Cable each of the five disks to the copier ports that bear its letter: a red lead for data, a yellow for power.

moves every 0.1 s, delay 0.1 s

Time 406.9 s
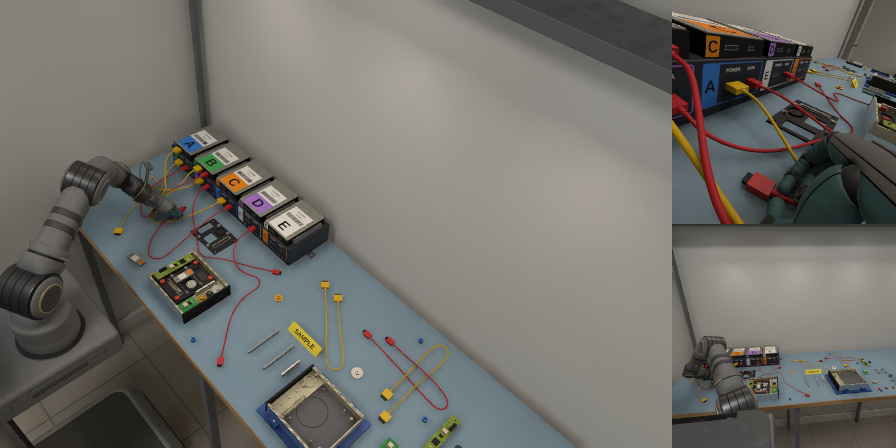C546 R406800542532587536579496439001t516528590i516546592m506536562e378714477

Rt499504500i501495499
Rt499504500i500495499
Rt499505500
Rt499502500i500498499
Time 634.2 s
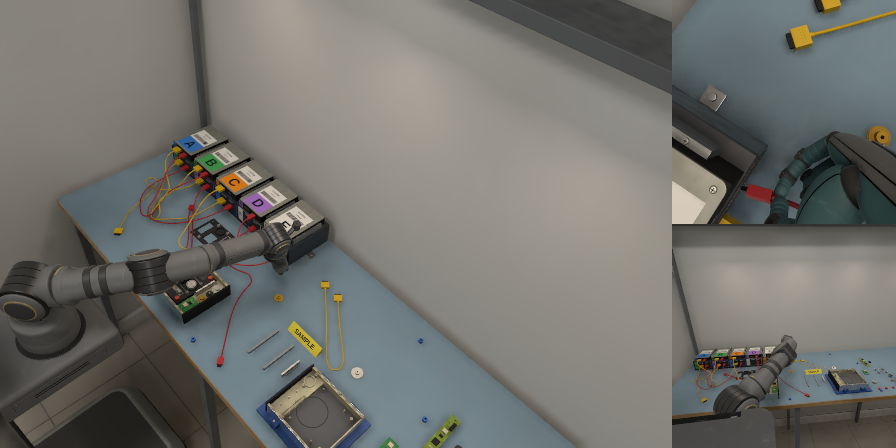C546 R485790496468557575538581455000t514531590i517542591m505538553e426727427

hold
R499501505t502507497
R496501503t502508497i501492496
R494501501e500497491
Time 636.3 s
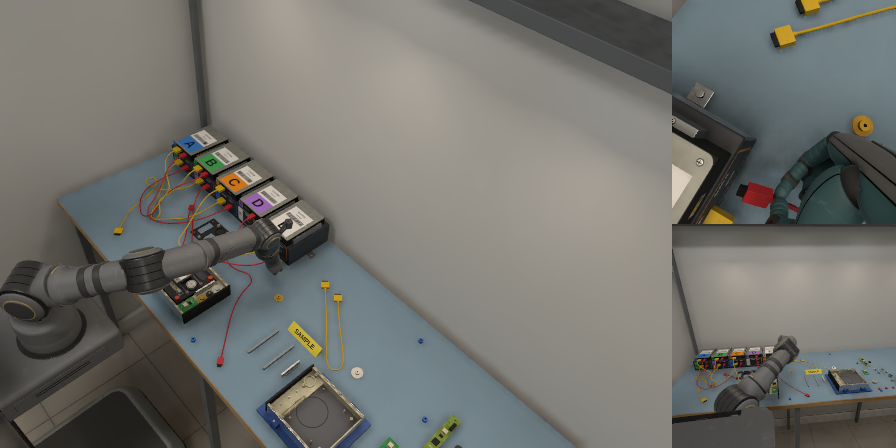C546 R482790494477566571541573445000t513531591i516541592m506537554e424719423

R489503488473519476500i501496497
R492505489473519475500i501495497
R495507491472520475500t502506497i501494496m500500499
R497508492472520475500t502507497
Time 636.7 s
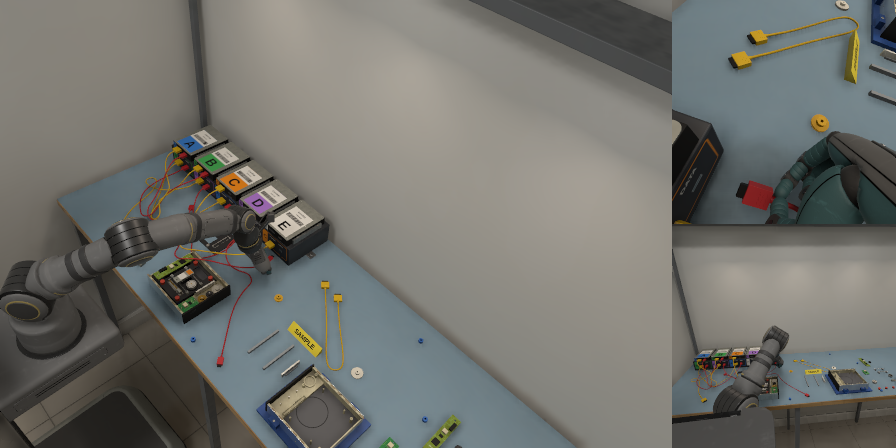C546 R479792490506585553542545422000t513531591i516541592m506537554e417707431

R498509493473521476500t502508496i501493495
R498510494475520478500t502509496i500492495
R498512495480517482500t502509495m500501499
R498513497485513487500i501492494
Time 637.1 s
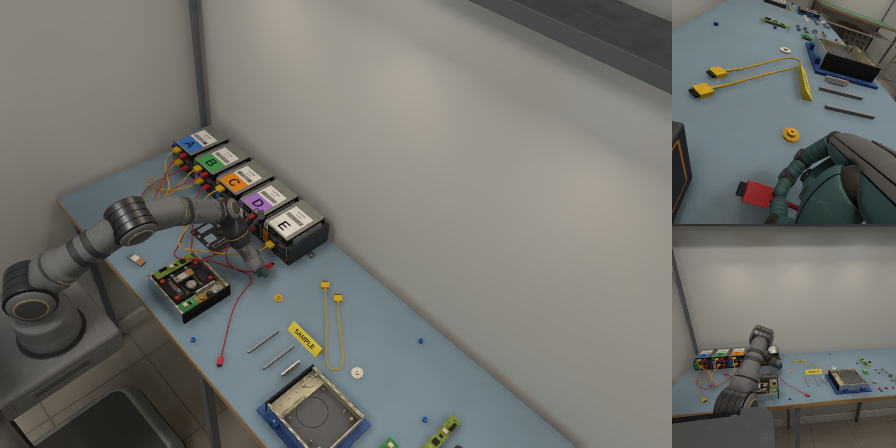C546 R479795487536590523531512406000t513531591i517541592m506537554e413709446

R499513498490508492500
R500510499t502506497i501495496
R500507500498502498500t502505498i501496497
Rm500499501
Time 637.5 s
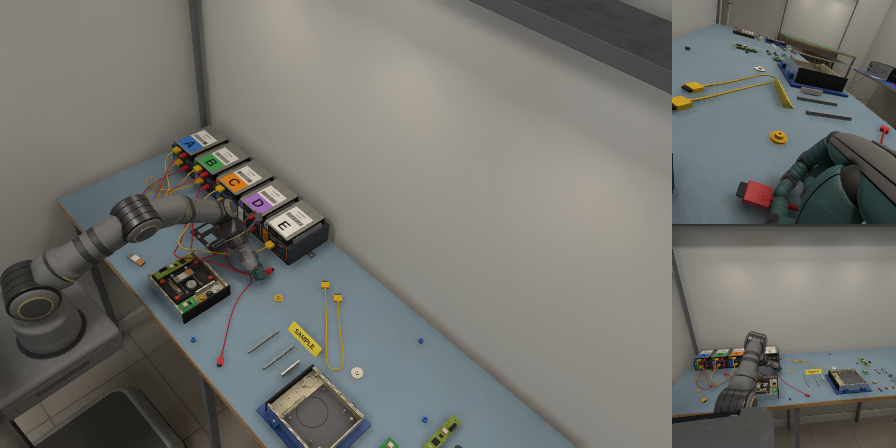C546 R479799486548588507521496402000t513531591i516541592m506538553e412716454

hold
Rm500499502
hold
hold
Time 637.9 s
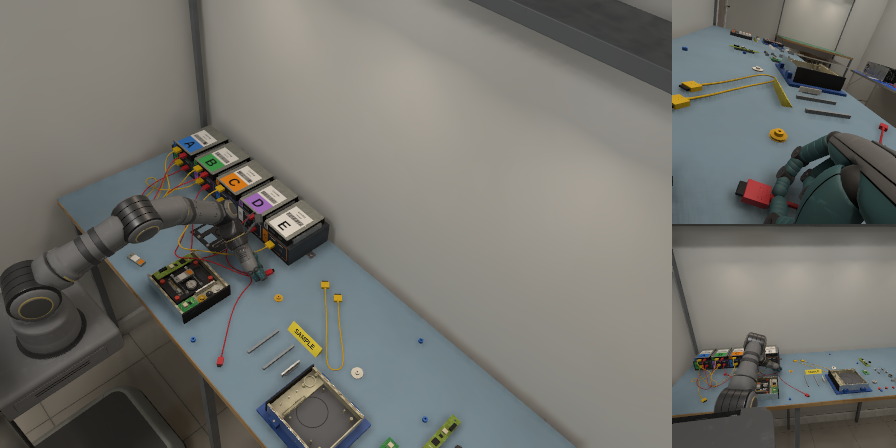C546 R479800486549587506520496402000t514531591i518541592m506537554e412717455

hold
hold
Rt501502499i499497498m500500501
Rt500492502i498508501m500500503
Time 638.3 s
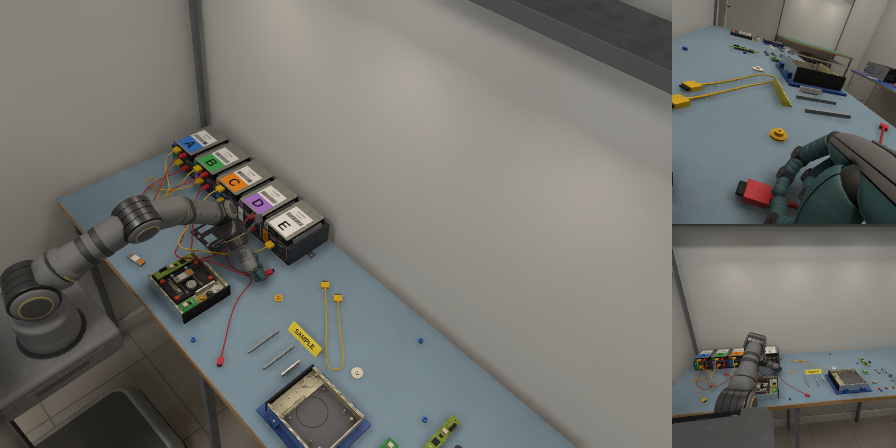C546 R479800486548587506520496402000t514531591i518541592m506537555e412717455

Rt499481502i497523502m500499506
Rt499478502i497529502m500499506
Rt498479500i496521500m500500505
Rt498483498
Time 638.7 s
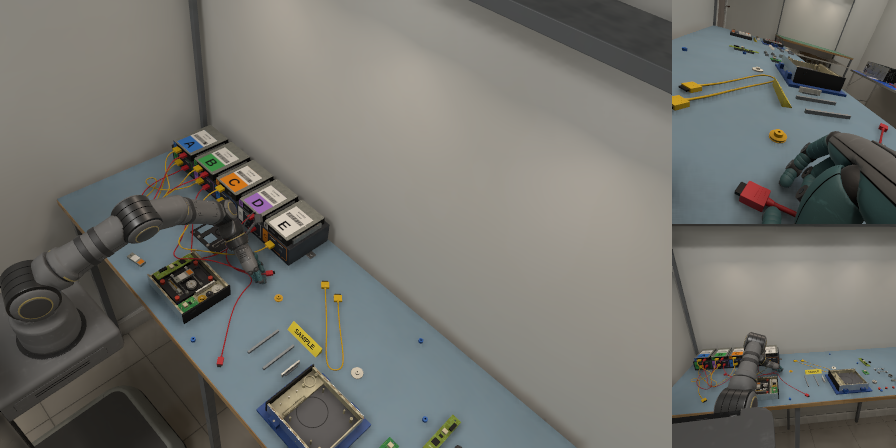C546 R479799485549587506520496402017t514518593i515561594m506536560e412717455

Rt498487498
Rt498490499
hold
Rt498496499
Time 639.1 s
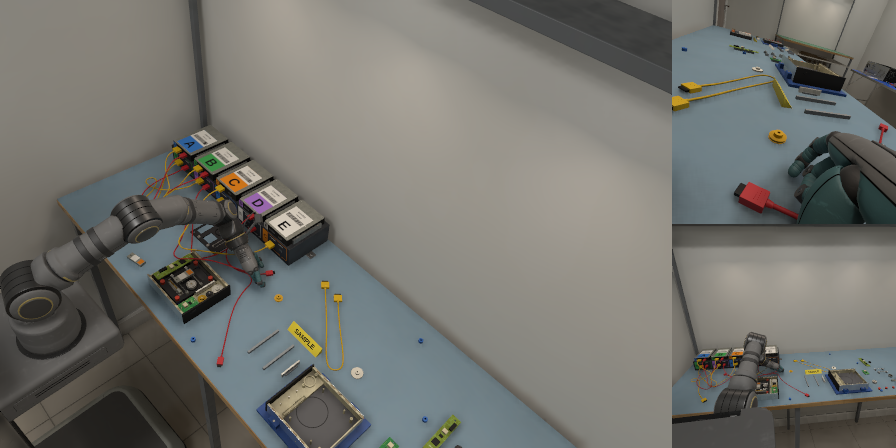C546 R479799485549587506520496402037t514504592i512571593m506536563e412717454

Rt499498499
Rt499499499
R500501501t499500499
Rt499501499
Rt499501499
Rt499502499
Rt500502499
R500500499t500503499
Rt500502500
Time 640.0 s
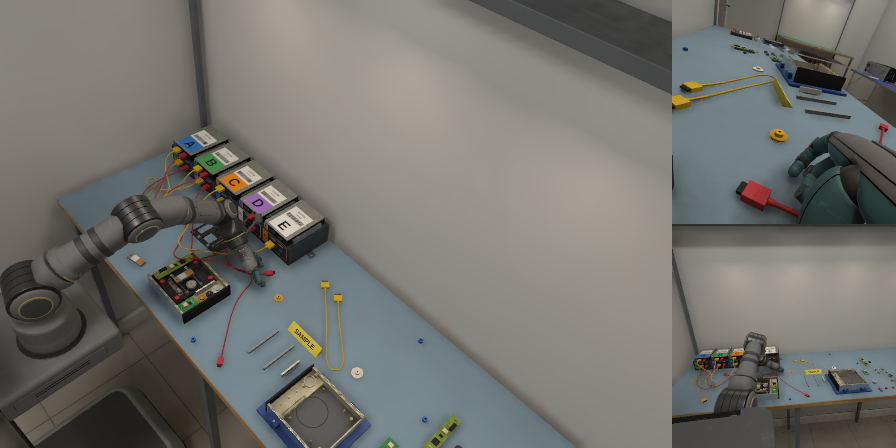C546 R479799486548587506520496402036t514505591i512571593m506536563e412717455

Rt500502500
R500499499t501501500
R500498500
R500493500t499500501
R500486500
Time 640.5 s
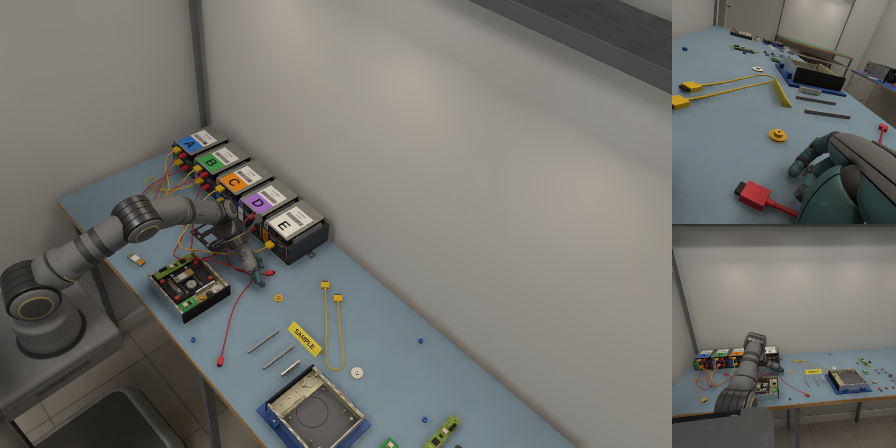C546 R479799485548587506520496402033t515508591i512571593m506536563e412717454

R498480499t499507499i501495498
R496477499t500512498i501489498
R492478498t500511499i501489499
R488480498t501510499i502489500
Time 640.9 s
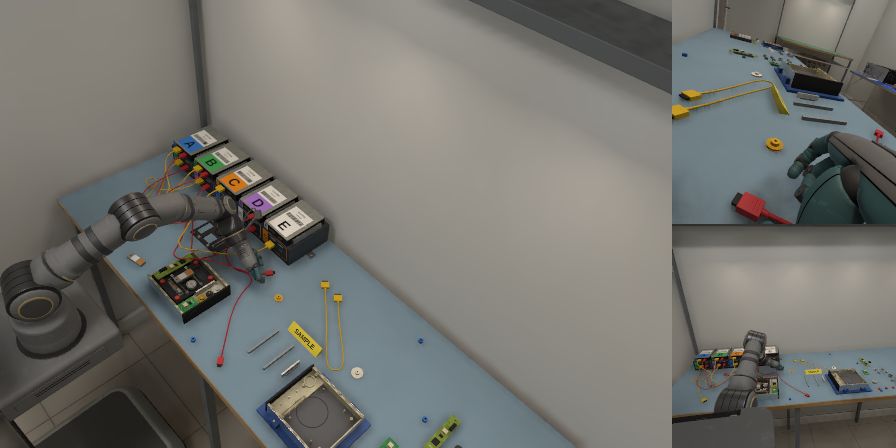C546 R479794485548587506520496402025t514513591i513566591m506536563e411713453

R485484498t499500500i500499500m500500499
R484486498t500500499i500498499m500500498
R486490498t500497500i500497500m499500500
R490492498t501502500m500500501
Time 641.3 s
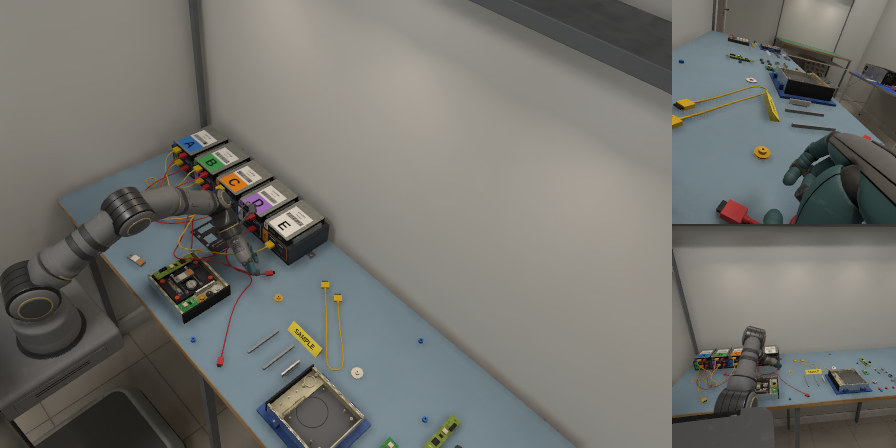C546 R475789485549587506520496402015t513519590i514558591m506537562e409708452

R493495498t501504500m500500501
hold
Rt500500499i500499500
R500499500t500502499i501496498m500500499
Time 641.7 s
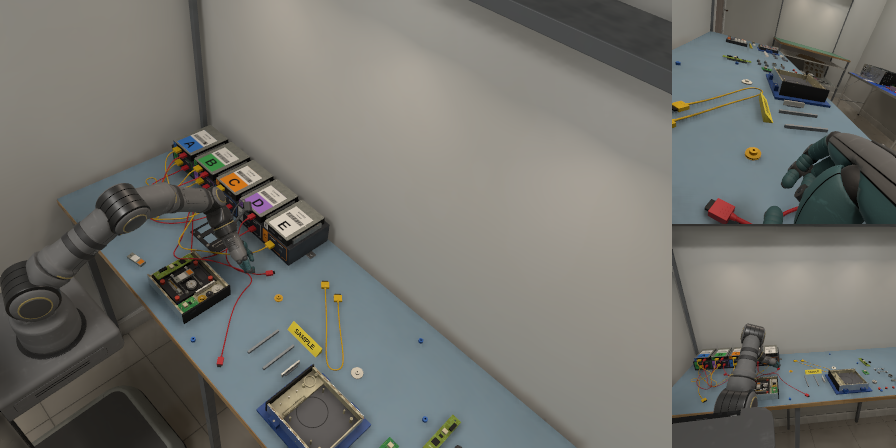C546 R472787484548587506520496402011t514522590i515555592m505536562e408706451

Rt500501500i500499500m500501500
Rt500502500i500498499m500500499
Rt500501501i499502501m500500501
R500497500i500502501
R500492500
R498483501500499500500
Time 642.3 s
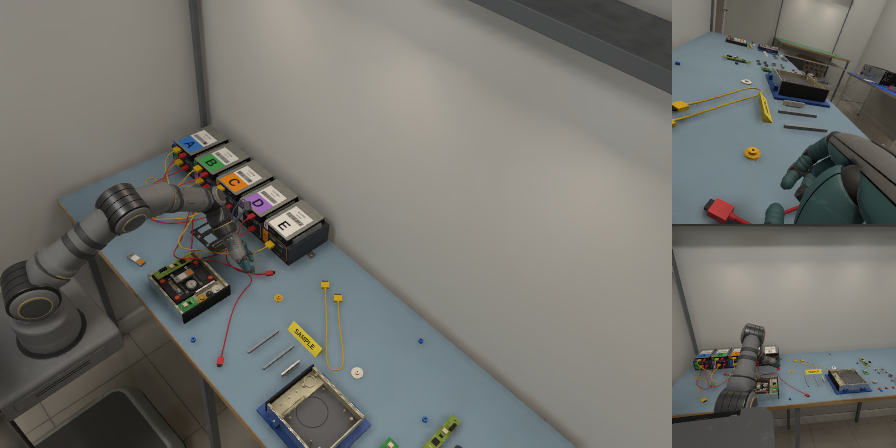C546 R472787485548587506520496402008t514524591i515554591m505537562e408705451

R495473504500497500500
R487467510500492500500
R476467519500486500500
R464473528500479500500
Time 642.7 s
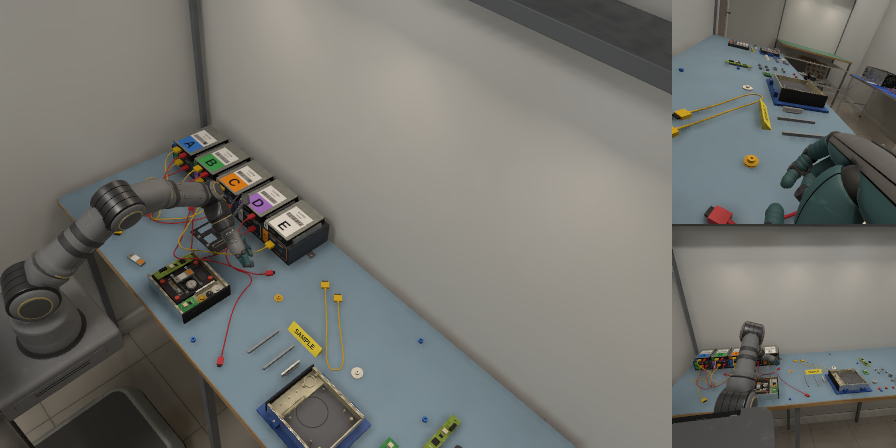C546 R471781486548587507522496403009t514524591i515555592m505537563e406702450

R453483538500473500500
R445491544500468500500
R440496547500466500500
R439498548499464500500
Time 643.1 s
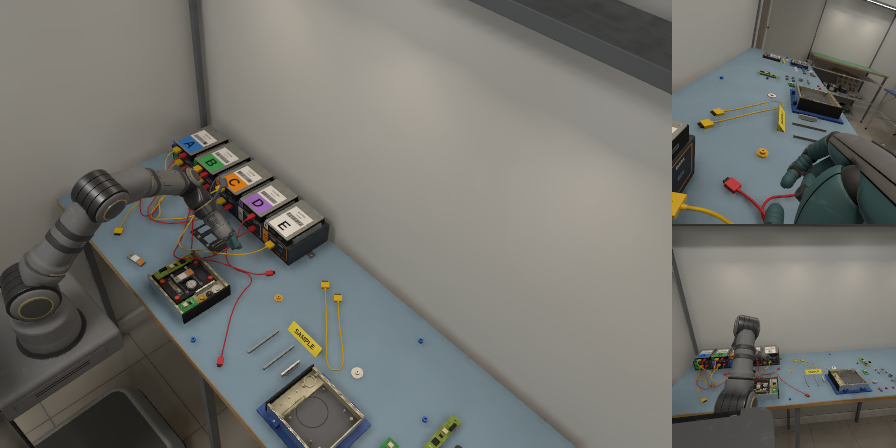C546 R459774496545587519545496411009t514524591i515555592m505537563e398694448

R439499549500464500500
R439499550500464501500
R439499549500464501500
R441501549500465501500
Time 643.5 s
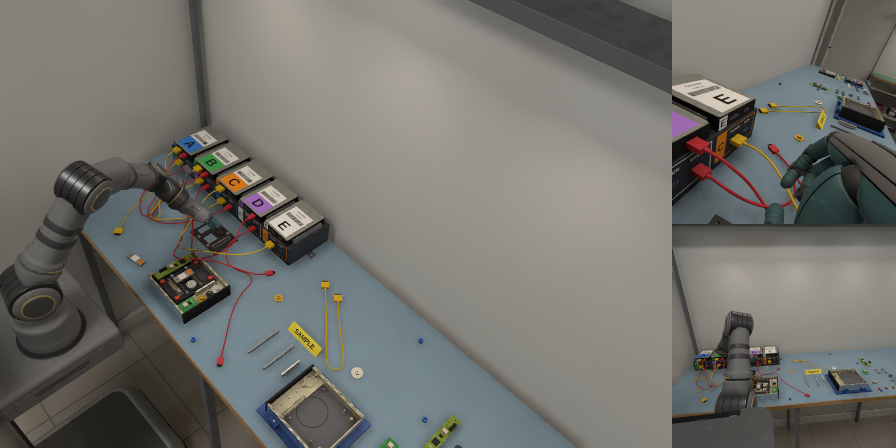C546 R440774511536587534575495434009t514524591i515555592m505537563e391690449

R444505546500467500500
R452511543500471500500e498506512
R459519538500475500500
R469526532500481501500
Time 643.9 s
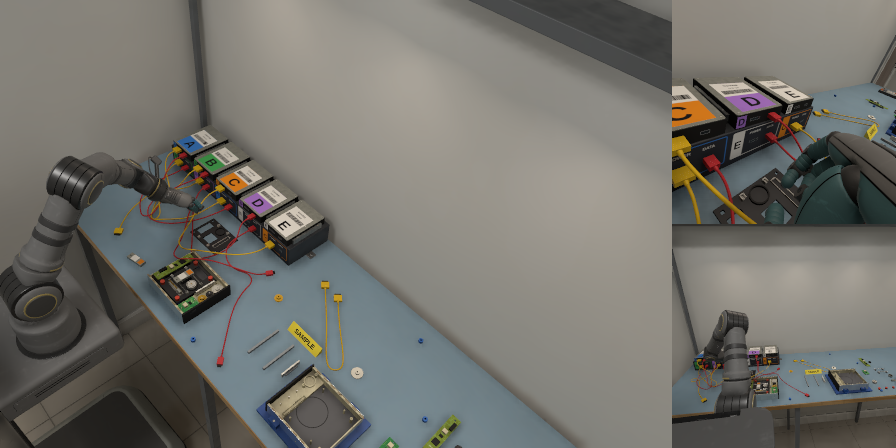C546 R422775526522587543593495463009t514524591i515555592m505537563e388689451

R479529525500486501500
R487528518501491501500
R495524511501495500500
R498517506
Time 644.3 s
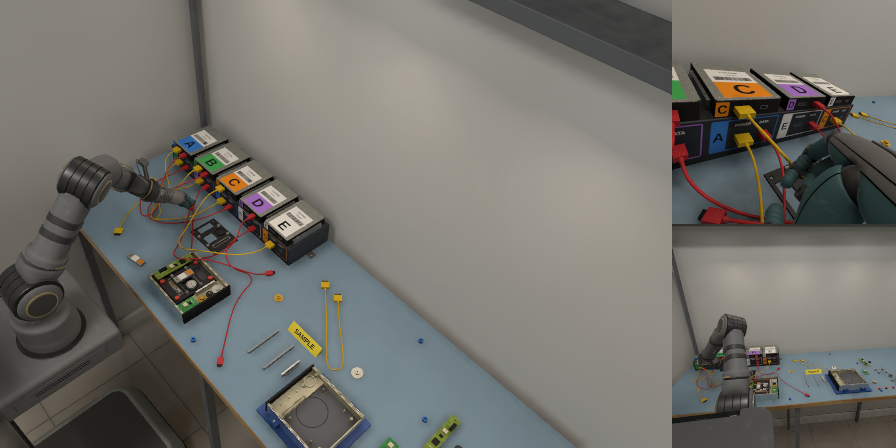C546 R414783535513588546598496480009t514524591i515555592m505537563e390694457

hold
hold
R501501500
hold
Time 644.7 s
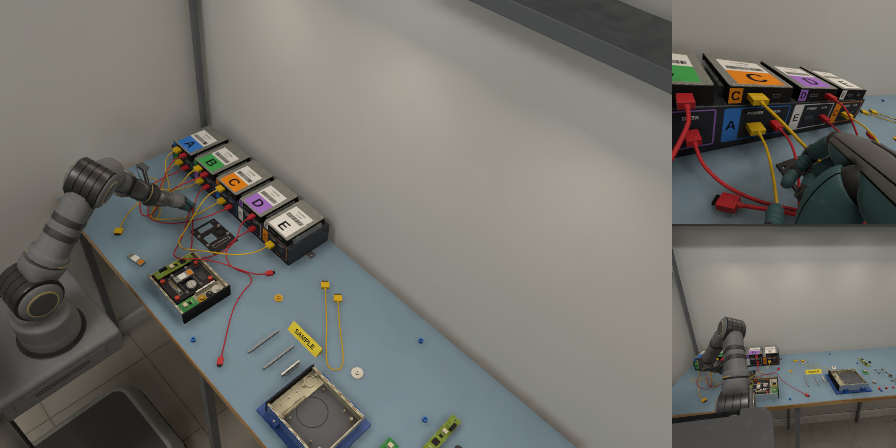C546 R413787537513587547598495482009t514524591i515555592m505537563e391697459

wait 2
R502504503497497501500t500503500i500497500
R504509507494494502500t500505500i500495500
R507518514489490503500i500495500
R509525519485486503500
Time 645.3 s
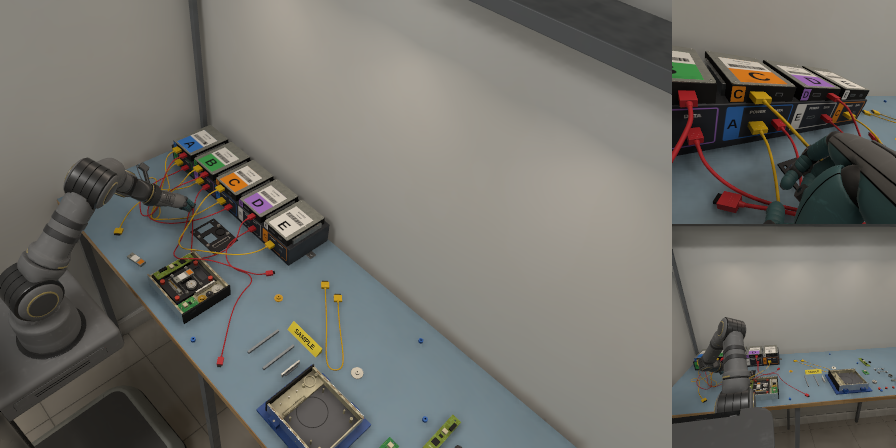C546 R414788537511588546599496484005t514526591i515552592m505537563e391697460

R508527518486487502500
R506525514489490502500t500501500
R504519508493494501500t500499499i500498499m500500499
R502513504t501502498i501495498m500500498
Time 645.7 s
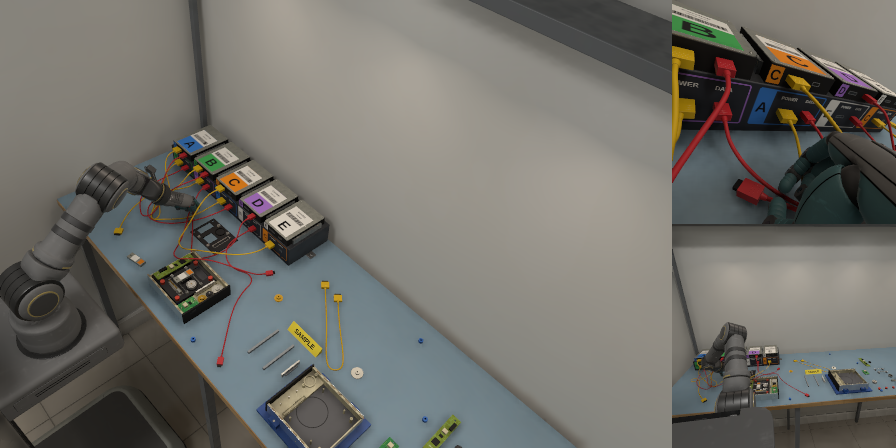C546 R415796542504594534600497497001t514529591i515549592m505537563e394704464

R501508501t500501500i500500499m499500500
Ri500501501m500500501
Rm500500501
hold
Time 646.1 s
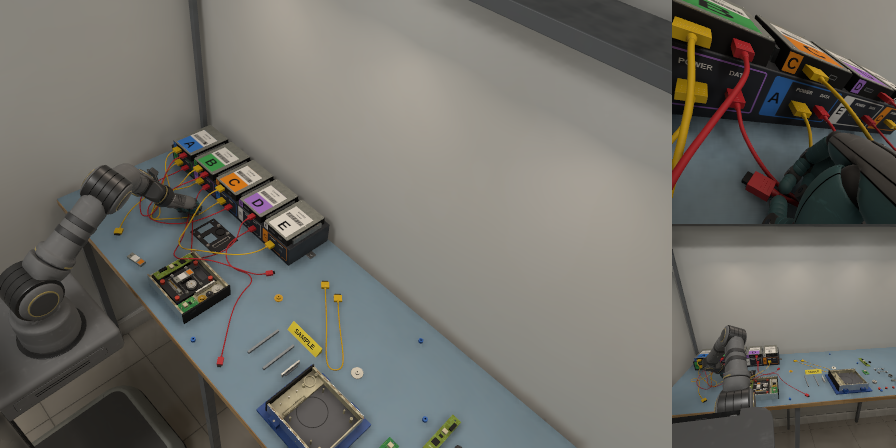C546 R416799543503595530600497500000t515530590i516548591m505536562e395707466

hold
R501500499504498500500
R501501499507497499500
R501502499510496499500i499501500
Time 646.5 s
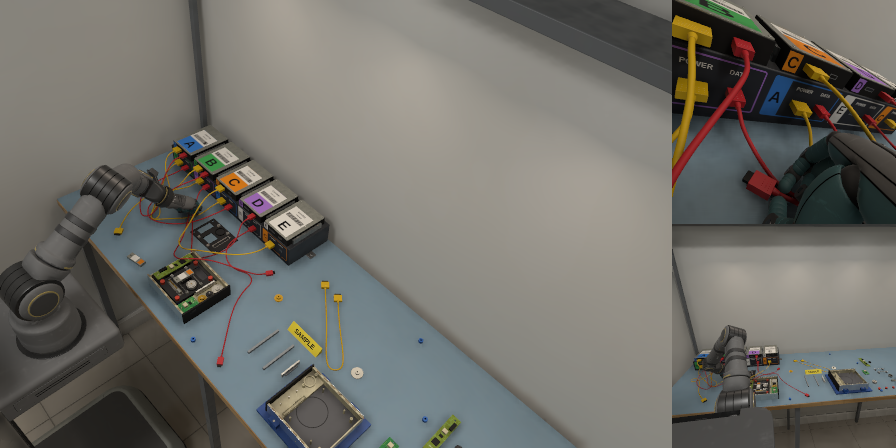C546 R416799543502595532600497500000t515530591i516548592m505537562e395707465

R501502499510496499500
R500502499508497500500i499501500
Rt500503500i500498500
R501501500t500505500i500496500
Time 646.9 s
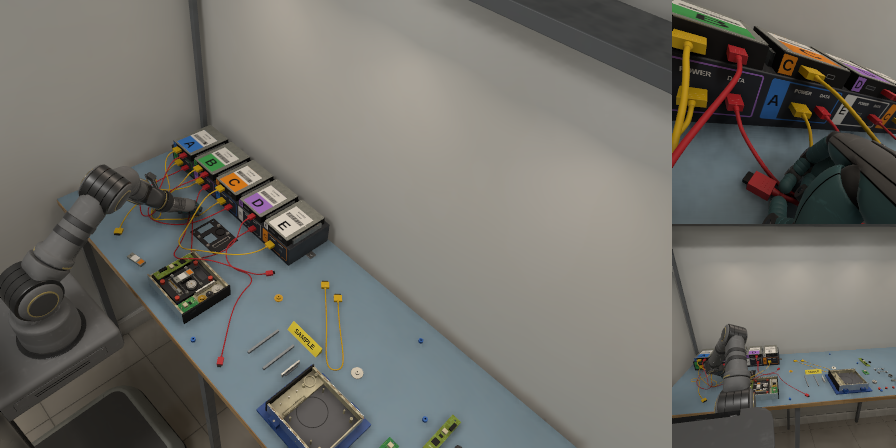C546 R416800543502591541600496504000t515530591i515549591m505537562e395705464

R502501500
R502501500t500504500i500501500
Rt500504500i500501500
R501499500t500504500
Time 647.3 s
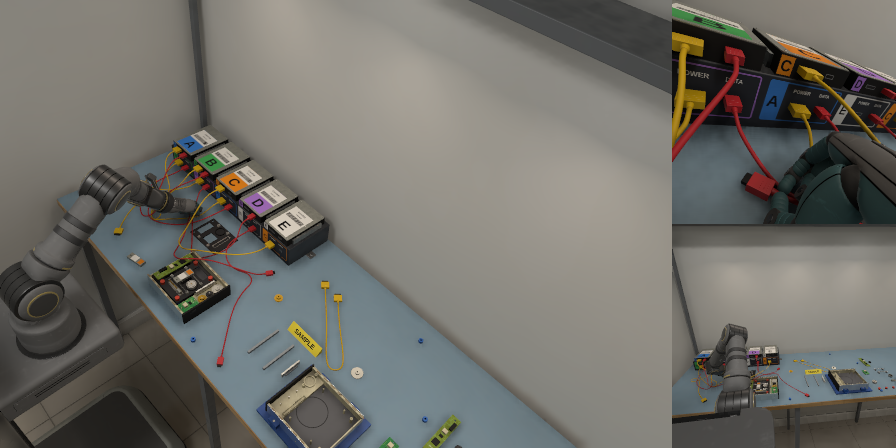C546 R416800543502591542600496504000t515535591i515548591m505536562e395705464

R501495500t500502499
R501489500t500502498i500497499m500500499
R500482500t501505496i501493497m500500497
R499481500t502508495i502491496
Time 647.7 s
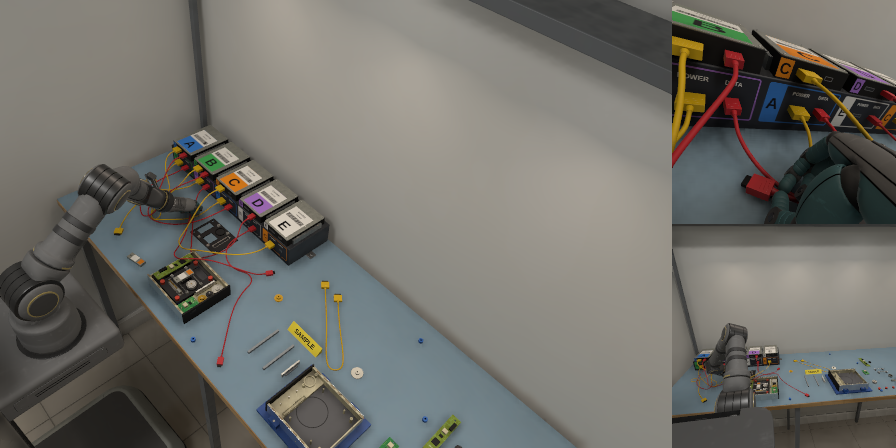C546 R416798543502591542600496504000t514535591i515548592m505537562e395704463

R499483500t501508495m500500497
R499489500m500500497
hold
Ri500493496m500500497
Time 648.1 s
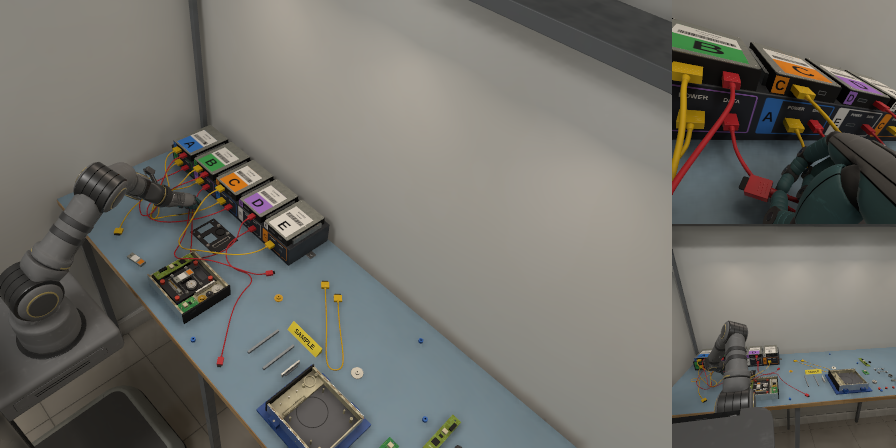C546 R416793543502591542600496504000t515535591i517547592m505537558e394701461

hold
Rm500500497
hold
Rm500501498
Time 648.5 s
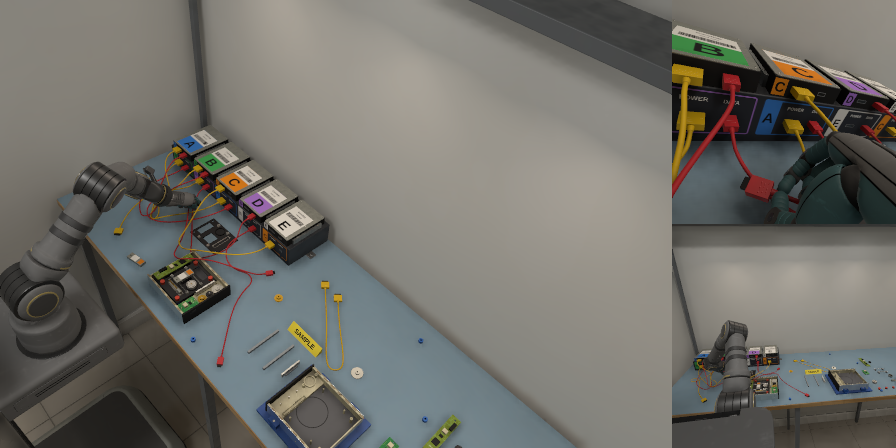C546 R416793543502591542600496504000t515535591i515547592m505537554e394701461

R501499499
R501495499m500501499
R500490498
R500480496
R500471492
R503464488501502500500
